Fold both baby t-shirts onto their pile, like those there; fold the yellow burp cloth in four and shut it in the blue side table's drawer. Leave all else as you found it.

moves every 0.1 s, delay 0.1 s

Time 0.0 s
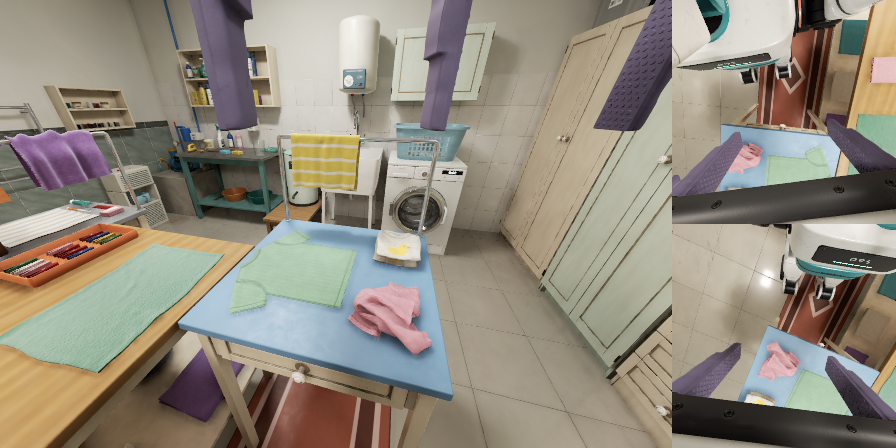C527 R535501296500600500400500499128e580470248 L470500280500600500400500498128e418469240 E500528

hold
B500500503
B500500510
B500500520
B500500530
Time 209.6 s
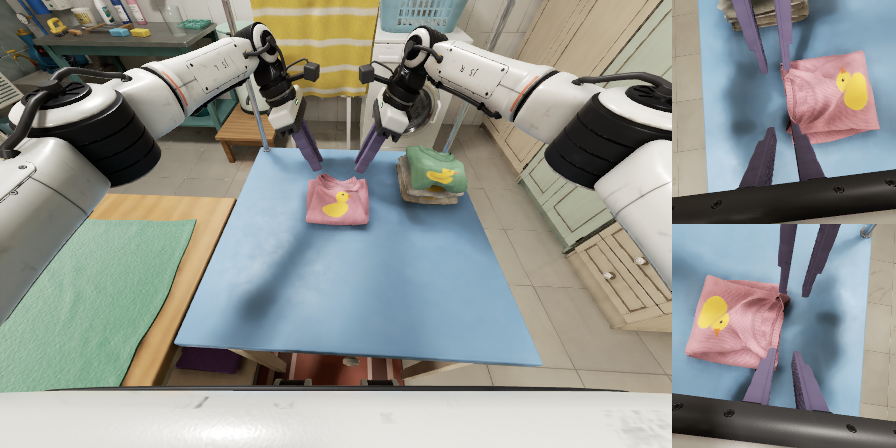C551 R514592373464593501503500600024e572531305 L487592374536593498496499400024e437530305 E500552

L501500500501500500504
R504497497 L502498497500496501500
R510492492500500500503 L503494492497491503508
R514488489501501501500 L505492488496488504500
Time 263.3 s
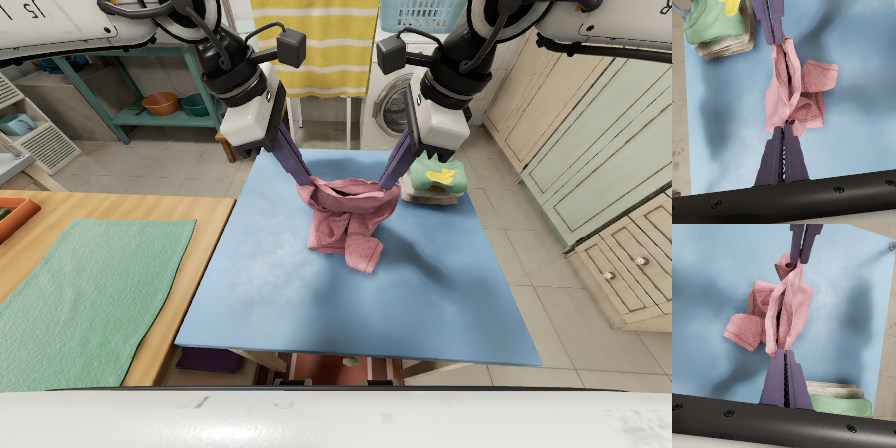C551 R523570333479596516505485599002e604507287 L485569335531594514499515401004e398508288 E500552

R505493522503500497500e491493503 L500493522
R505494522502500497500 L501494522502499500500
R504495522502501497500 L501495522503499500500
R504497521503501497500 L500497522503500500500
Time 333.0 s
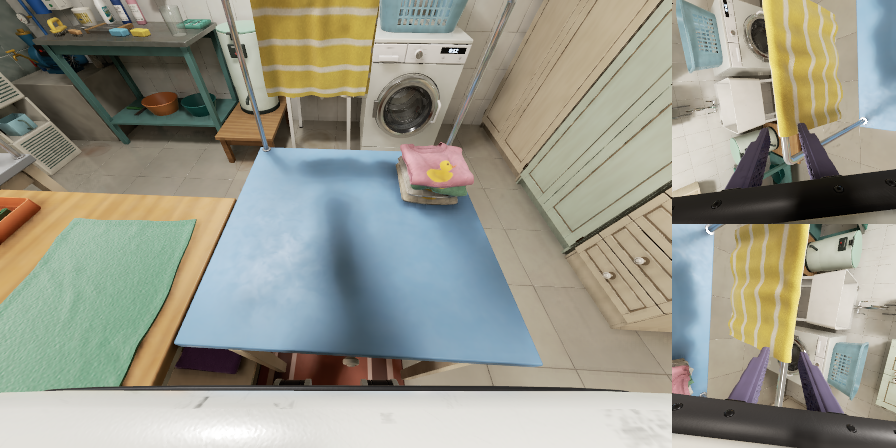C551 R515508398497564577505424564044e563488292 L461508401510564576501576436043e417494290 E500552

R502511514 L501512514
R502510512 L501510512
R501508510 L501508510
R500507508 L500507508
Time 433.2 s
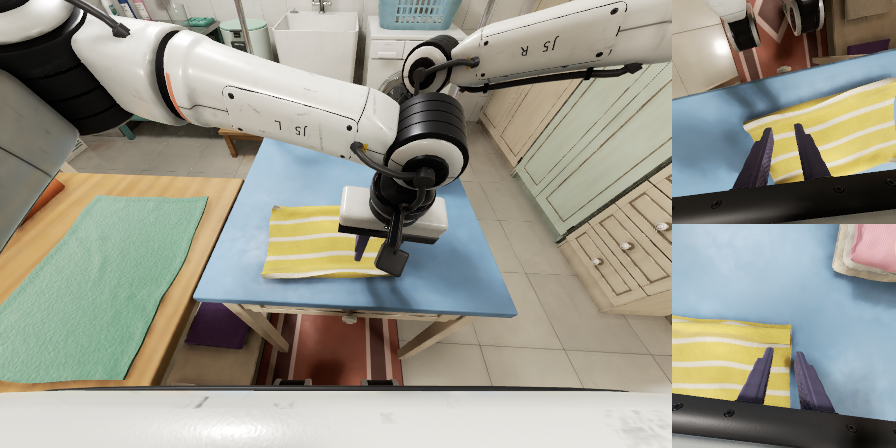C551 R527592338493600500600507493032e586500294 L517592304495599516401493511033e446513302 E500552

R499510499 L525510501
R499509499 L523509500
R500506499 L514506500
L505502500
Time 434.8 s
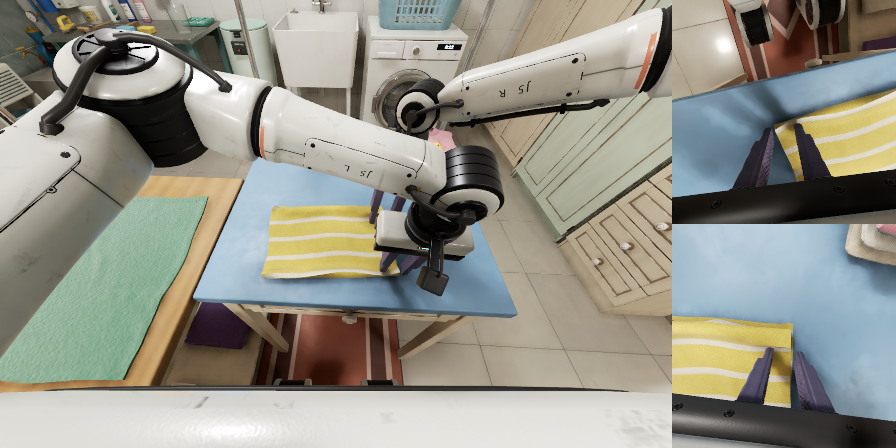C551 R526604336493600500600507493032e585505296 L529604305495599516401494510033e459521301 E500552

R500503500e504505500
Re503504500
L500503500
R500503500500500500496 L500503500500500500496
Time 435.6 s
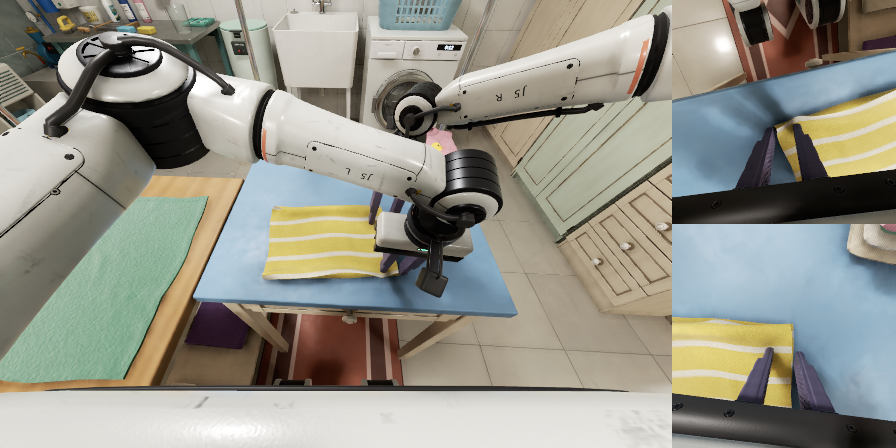C551 R526605336494600500600506493030e585506296 L529604305495599516401494510029e459521302 E500552

hold
R498502501500500501494 L500503500499500500495
L499503500
L498503500500500500497
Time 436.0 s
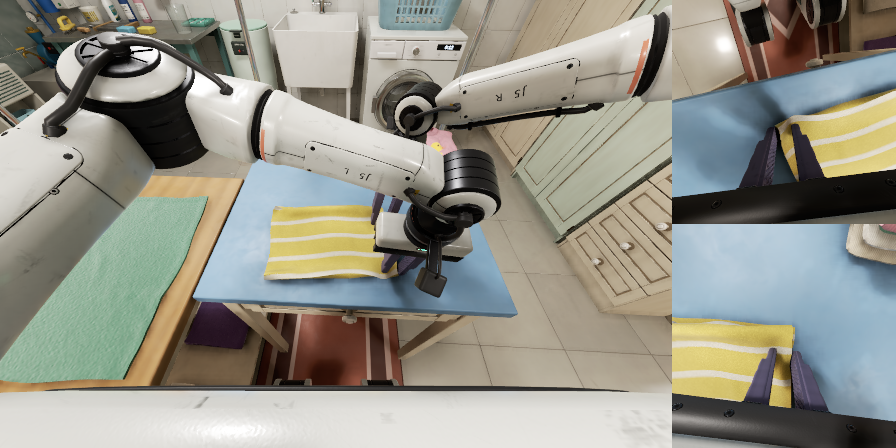C551 R526605336494600500600506493023e585506296 L529604305496599516401494510024e459521302 E500552

R498502500
hold
R498502500500500501500
R498502500500500501495 L499503500500500501497
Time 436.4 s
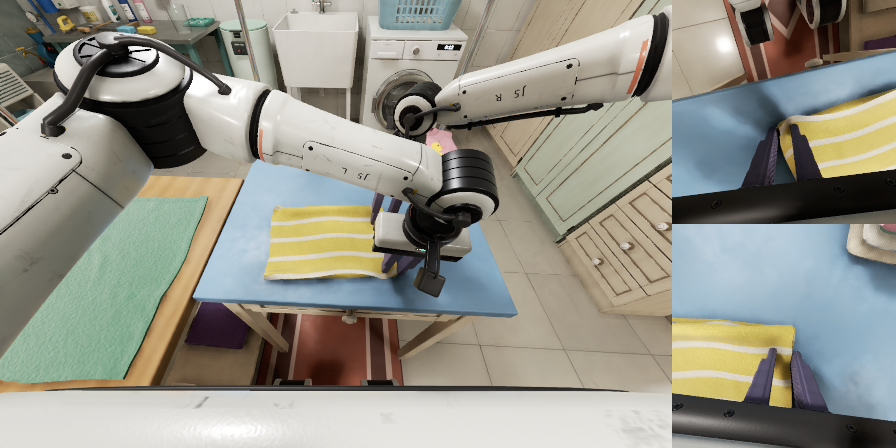C551 R526605336494600500600506493023e585506296 L528604305496599516401494510021e458521302 E500552

hold
hold
L499503500
hold
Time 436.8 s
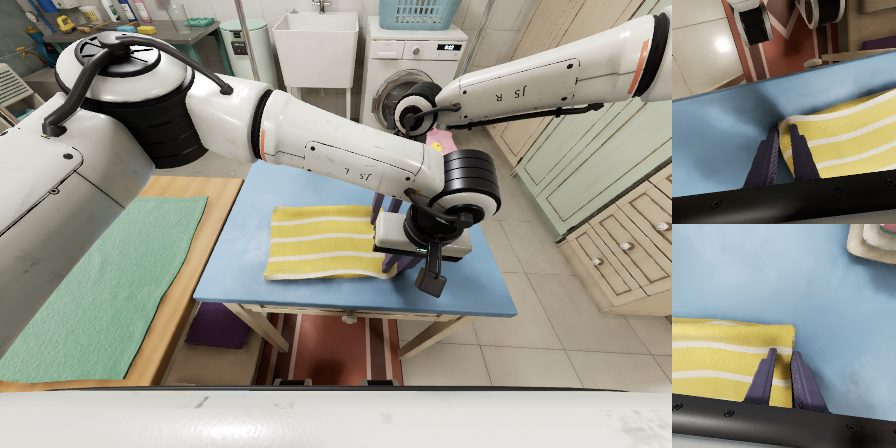C551 R526605336494600501600506493020e585506296 L528604305495599516401493510018e459521302 E500552

hold
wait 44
R500502500500500500494 L499503500499500500495
R499502500
hold
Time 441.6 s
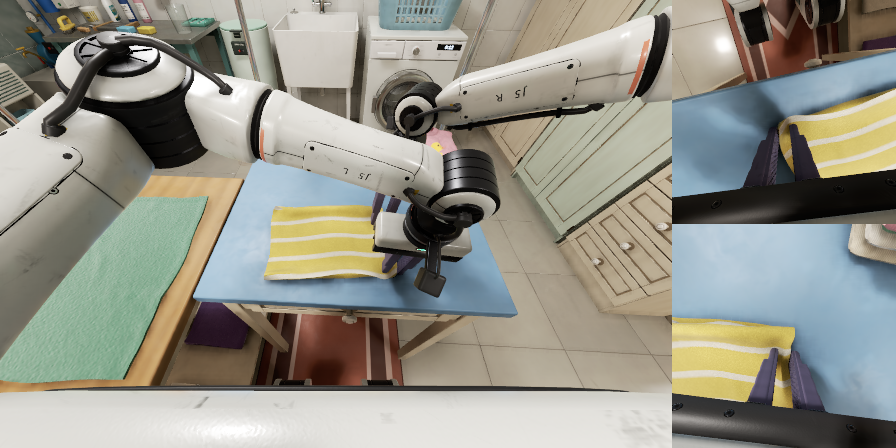C551 R526605336493600501600507493018e586506296 L528604305495599516401494511018e459521302 E500552

hold
hold
L499503499
R500503501499500500494 L499503499500500500493
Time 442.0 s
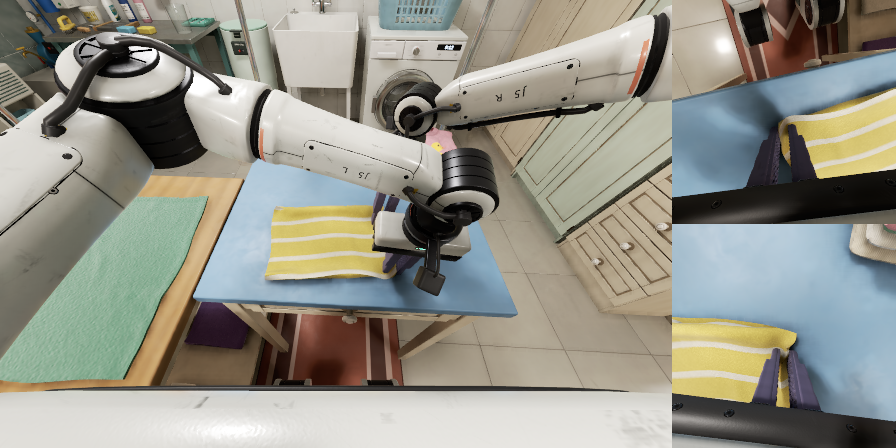C551 R525605336493600501599507493013e586506296 L528604305495599516401494510014e459521302 E500552

R500503501499500500494 L499503499500500500493
hold
L499503499
hold
hold
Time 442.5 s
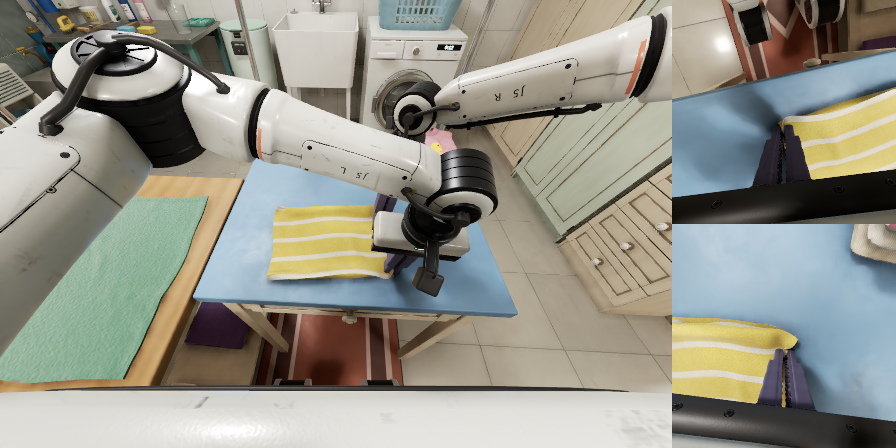C551 R525604336493600500599507493005e585506297 L528604305495599516401494510006e458521302 E500552

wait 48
R497492501 L497492499499499499500
R494481501501500500500 L493481499
R490475501501499501495 L489476499500499498495
R488475500 L488475499500499498500
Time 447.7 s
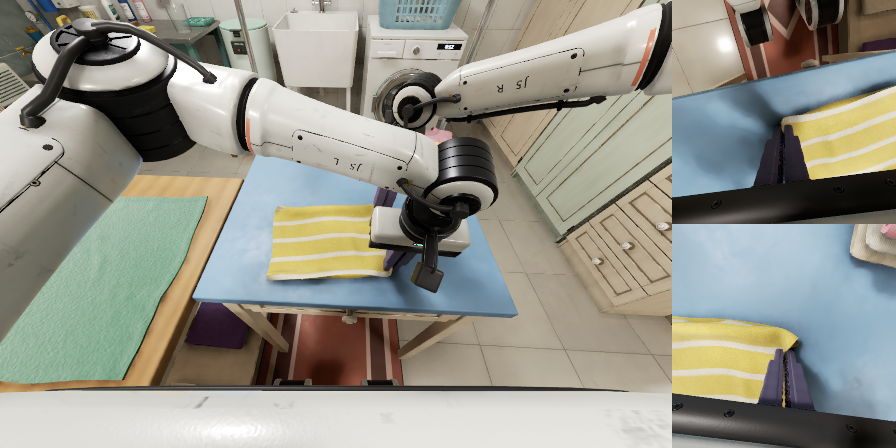C551 R524601336493600500599507493004e585504296 L526600305496599516401495509004e456518302 E500552

R486477500500499501500 L486477500499499499500
R484478500501499501500 L485478500499499499500
R482480500501499501500 L483480500500499499500
R480481500 L481481500500498499500
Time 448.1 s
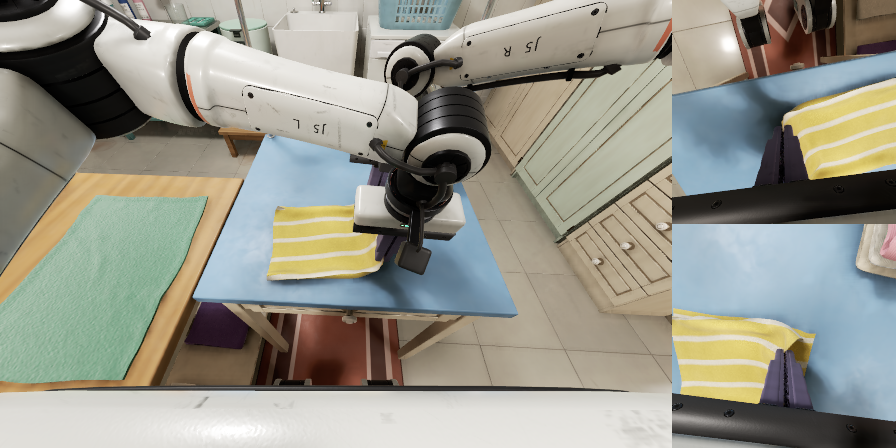C551 R518590336491600501599509495002e583500295 L520590305499599515400497508003e447513302 E500552

R479483500500499501500 L479483500500498498500e476488497
R478485501 L477486500
R477488500501499501500 L476489500499499499500
R475491500 L476491500499499499500
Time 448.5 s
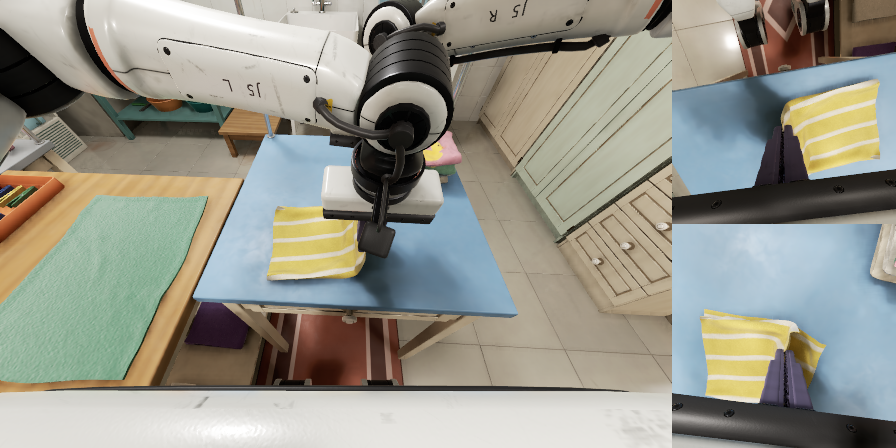C551 R508582336490599501599510496002e576497295 L511582305501599516400500506003e436508301 E500552

R475494501501499501500 L475493500500499499500
R477496500 L477495500500499499500
R486498500500499501500 L486498500499499499500
hold
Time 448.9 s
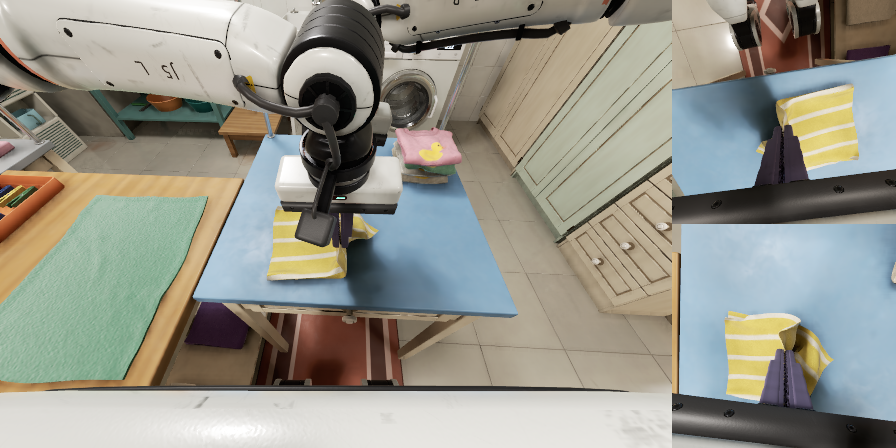C551 R498579336489599502599511498002e568497296 L500579305503599516400503505003e423508299 E500552

R500500500500500501500
hold
hold
hold
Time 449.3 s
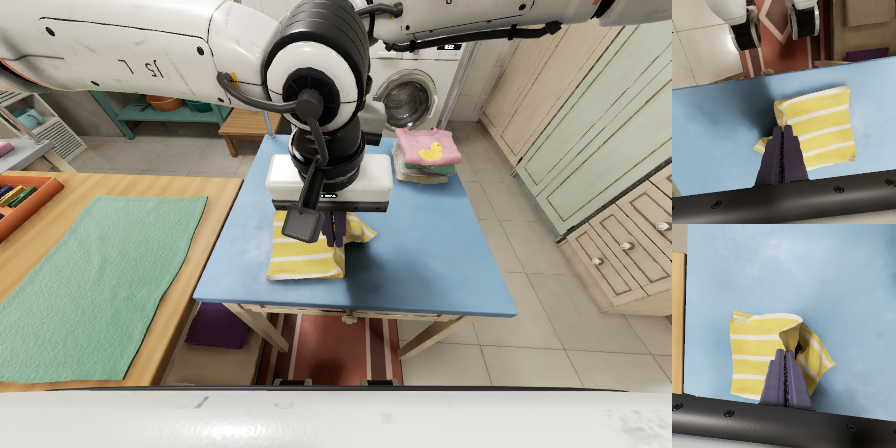C551 R496579336488599502599513498002e568497297 L499578305503599515400503504003e422508299 E500552

hold
hold
R489501500 L489501500500499499500
R478502501501499501500 L478502500
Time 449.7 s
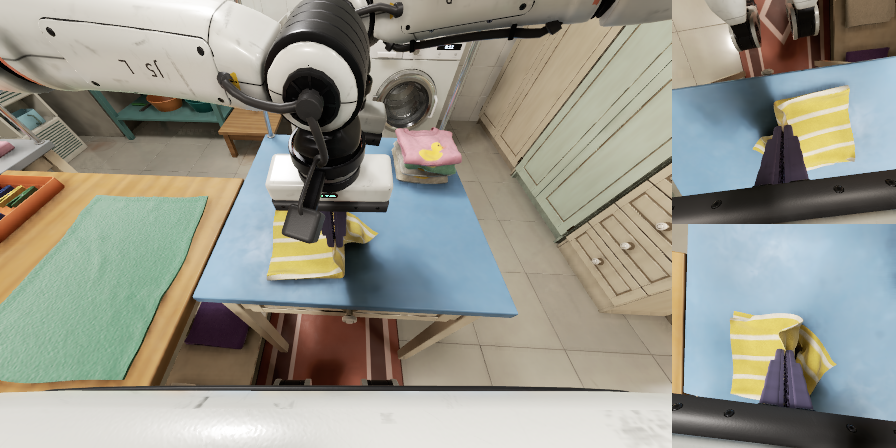C551 R496578336488599502599513498002e568497297 L499579305503599515400503504003e422508299 E500552

R473504501 L473504500500499498500
R475506500501499501500 L475506499
R477509500 L477509499499499499500
R478512501501499502500e481505502 L478512500499498499500
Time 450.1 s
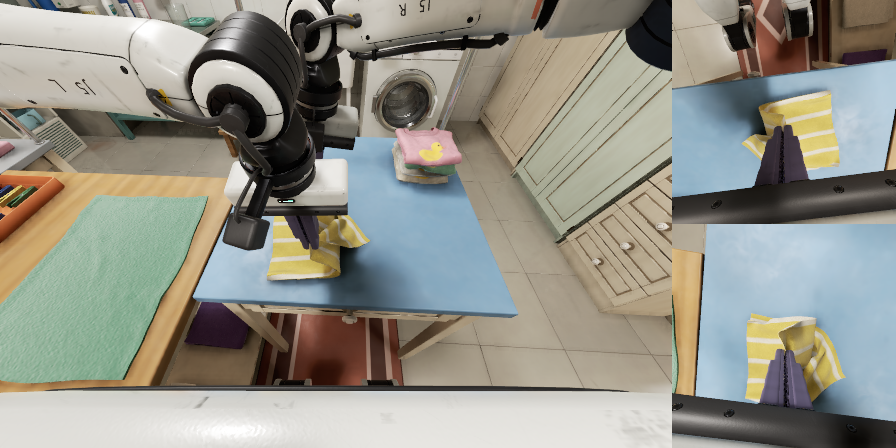C551 R485581336487599503599513500002e559499298 L488581304506599515400505503003e410510295 E500552

R478514501e481507502 L478514500500498499500
R480516500501499501500 L480516500500499499500
R482518500501499501500 L482518500500499498500
R484520501501499501500 L484520500e480510490
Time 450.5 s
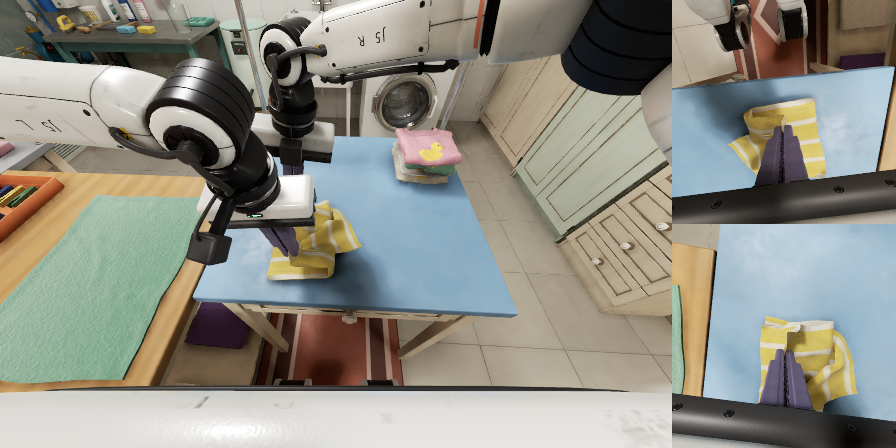C551 R475587336485599504599515501002e551503299 L478587304508599515400508500003e399515291 E500552

R485522500501499502500 L485521500500499499500
R488521500 L488520500500498499500
R493512501 L494513499
R498504500 L498504500
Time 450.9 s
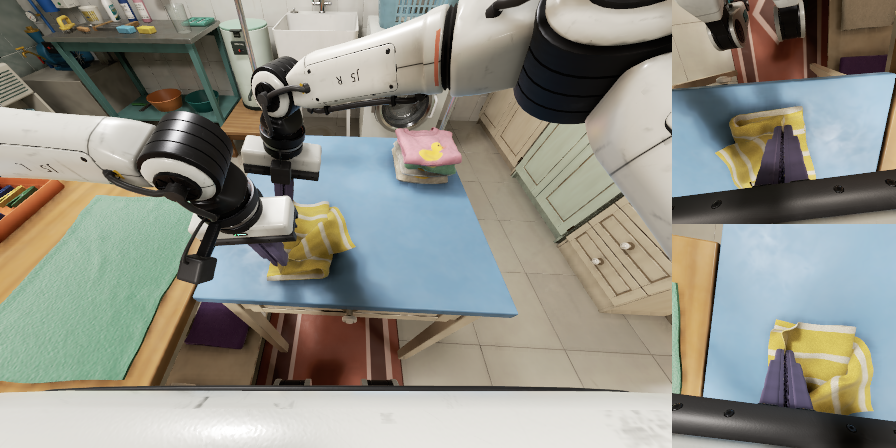C551 R470596336483599504599517502002e545509300 L472596304509598515400510498003e392521287 E500552

hold
hold
R500499501500499500500
hold
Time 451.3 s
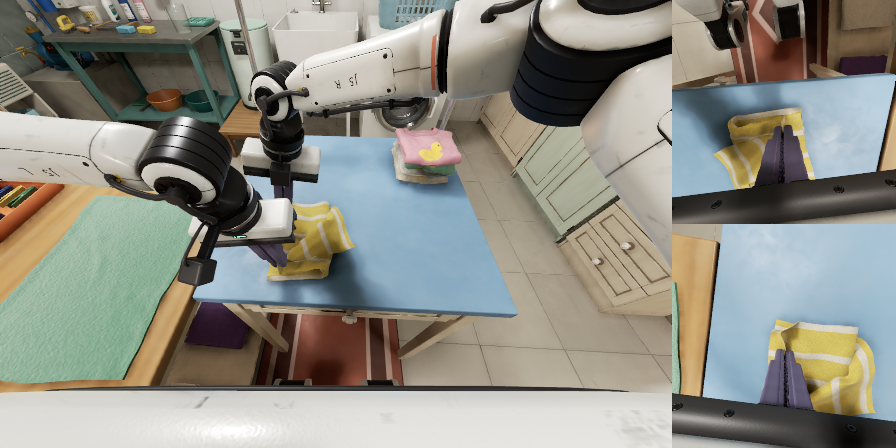C551 R469597336483598504599517502002e545509300 L472597304509598515400510498003e392521287 E500552

R498504500 L499503498500500499500
R495510500 L495510495499499498500
R493513500 L493513494
R494512501501500501500 L494511495
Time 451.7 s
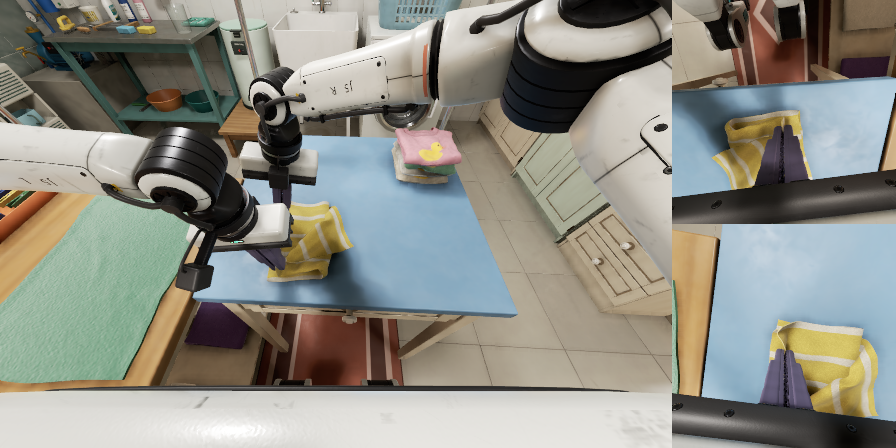C551 R468599336483599503599517503002e544511301 L471599303511598515401511497003e390523286 E500552

R496507502501500501510 L496507496
R498503502501500500506
R498500503501500500511
R498500502 L500502499
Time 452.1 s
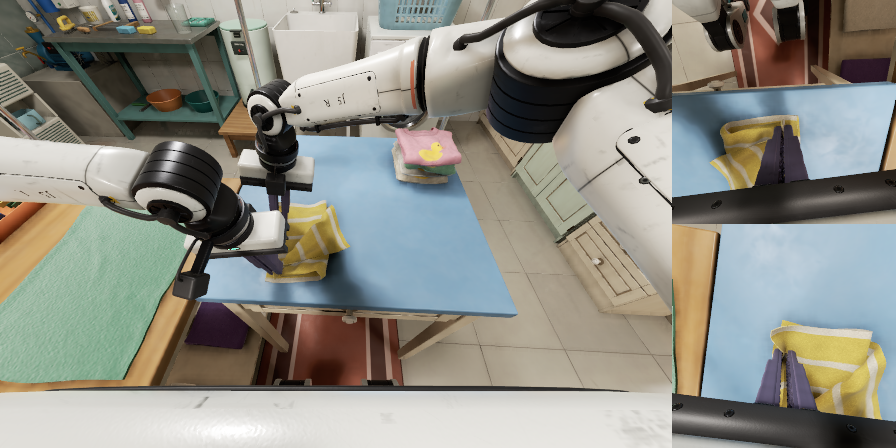C551 R466602336483598504598517503012e542513301 L469601302511598515401511497003e388525284 E500552

R496500499500500500506
R494500500
R492500500500500500517
R492499500
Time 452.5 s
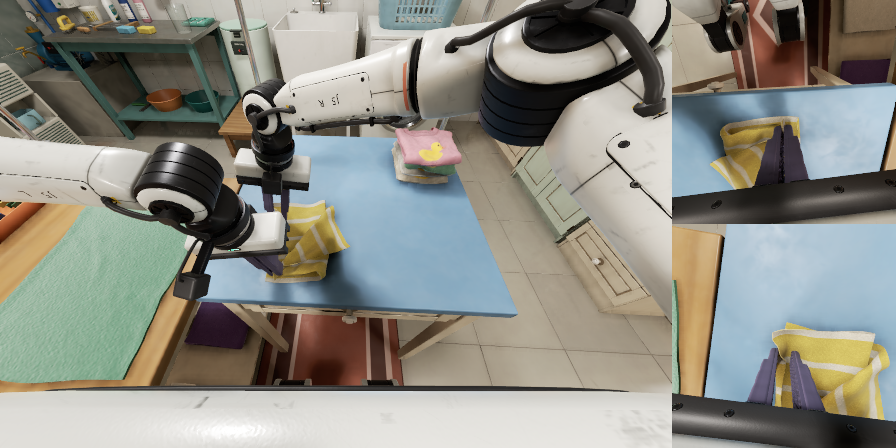C551 R464602336483598504598517503024e540514301 L469602302511598515401511497003e388525285 E500552

R493496501500500500503
R495492501
R497489500501500500503
R497487500
